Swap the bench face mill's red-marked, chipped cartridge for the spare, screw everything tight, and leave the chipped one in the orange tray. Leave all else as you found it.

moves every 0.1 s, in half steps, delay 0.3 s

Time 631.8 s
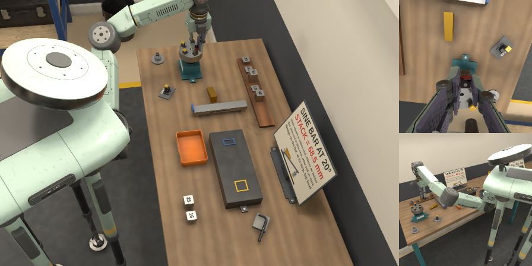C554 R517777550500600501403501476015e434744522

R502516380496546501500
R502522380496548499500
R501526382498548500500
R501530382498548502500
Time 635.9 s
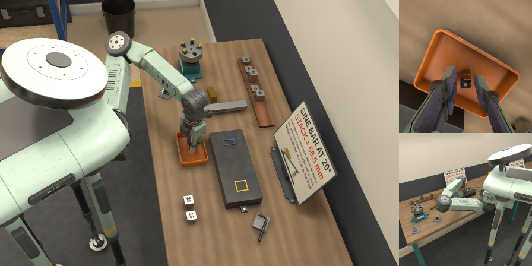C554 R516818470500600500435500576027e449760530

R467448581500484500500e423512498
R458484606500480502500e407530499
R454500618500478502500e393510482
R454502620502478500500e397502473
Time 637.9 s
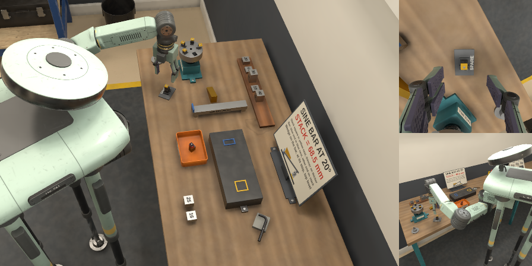C554 R488802541500600500408500539064e403761518

R500554500
R500540500
R500530500
hold
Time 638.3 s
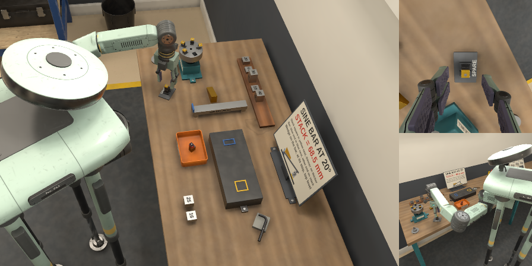C554 R489814541500600500407500538041e402767519

hold
hold
hold
R500500500500500500474
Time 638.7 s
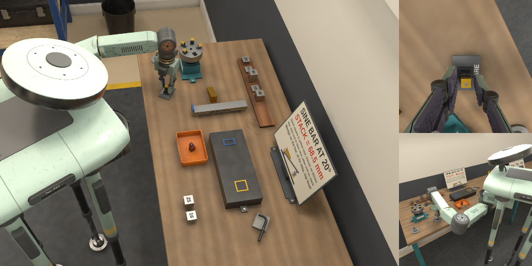C554 R489819541500600500407500538025e401769520

hold
hold
hold
hold
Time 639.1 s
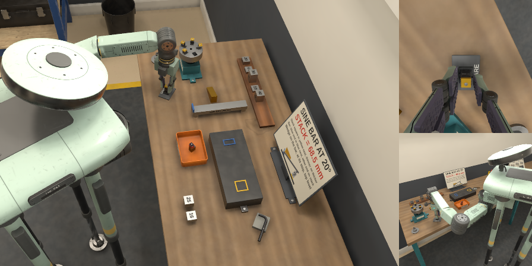C554 R489819541500600500407500538017e401769520

hold
hold
R500488500
R500472500
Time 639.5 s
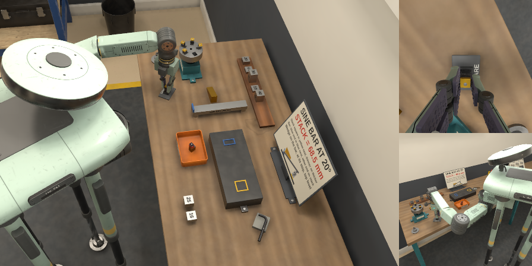C554 R489819541500600500407500538015e401769520

R500448500
R502424500500498500500
R505402505500494500500
R510386512500490500500
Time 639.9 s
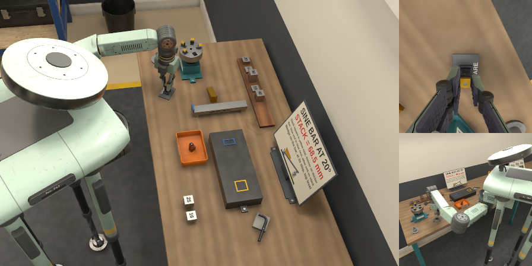C554 R489814541500600500407500538015e402766519

R522386522500480500500
R534392535500470500500
R553416553500452502500
R568446570500436502500
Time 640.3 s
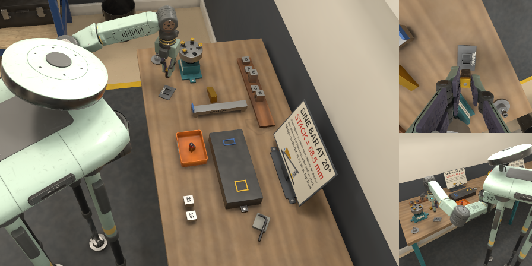C554 R491791544500600500404500530015e408754518

R580476582502426500500e604476521
R582500586504424499500
R570528572504436499500
R553548555502450500500
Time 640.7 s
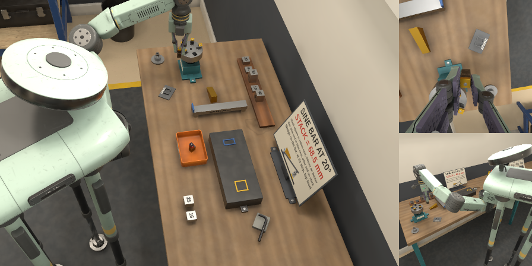C554 R505777557500600499401499486015e428744521

R529554532502472500500
R510544514
R499528504
R498512500
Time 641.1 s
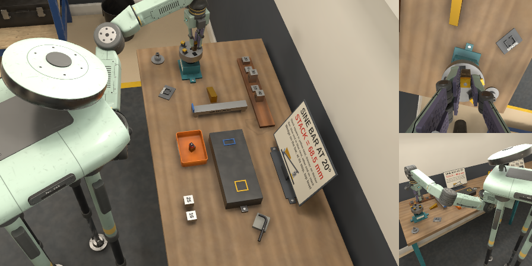C554 R517785569500600499412499452015e442747524

hold
hold
R500504500502500498500
R500506500503500496500
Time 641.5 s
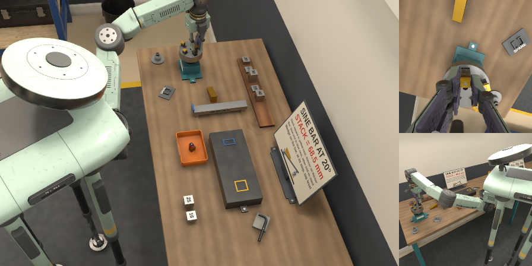C554 R517788569500600500413500451015e441748525

R500508502
R500508502
R500506500
hold
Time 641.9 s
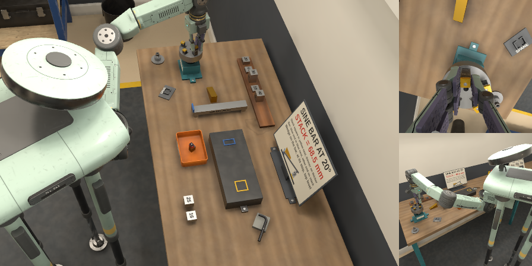C554 R517790569501600501413502451015e439749525

hold
R500506500
R500510500
R500516500
R500518500500500500500
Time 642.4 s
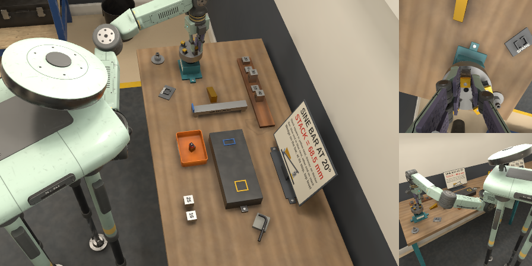C554 R517790570501600501413502451015e439749525

R500520500
R500522500500500500500
R500520500
R500516502
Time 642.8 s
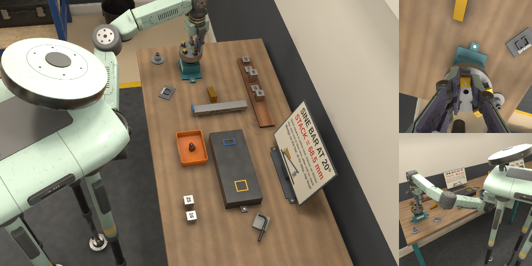C554 R517792569502600502413502451015e438750525

R500508502
R500502500498500500510
R500500500500500500506
hold
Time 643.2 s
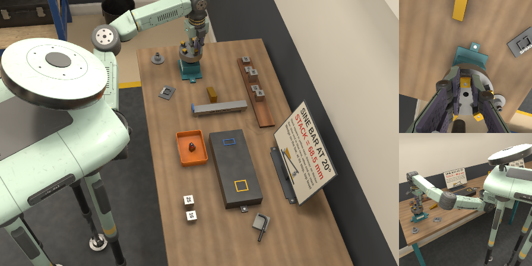C554 R516794569502600502413502452015e438750526

R500500500
R500496500
R500478500
R500458500
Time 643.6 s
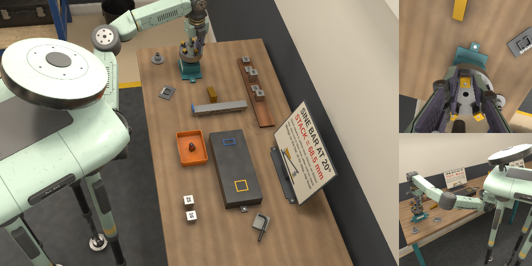C554 R516794569502600502413502452021e438750526

R500462500
R500474500
R500490500
hold
